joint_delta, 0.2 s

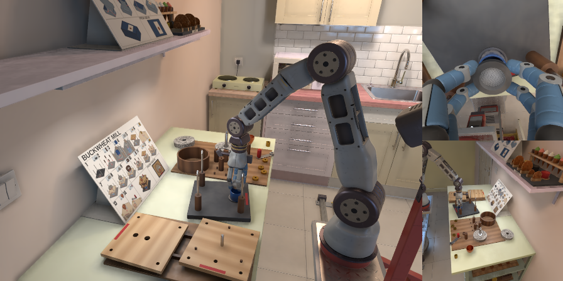R joints 22 16 123 1 41 73, 688 -159 94, -1 1 -100, -11 -99 -1, 37, tips 19 -27 146, 18 27 146, -18 26 146, -18 -27 146. Torso joints 388. Base. Camera 550 812 746, 22 -88 -43, -97 -25 1

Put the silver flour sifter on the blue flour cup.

R500510508500480500485t499510497i500485496m501486496r501515496
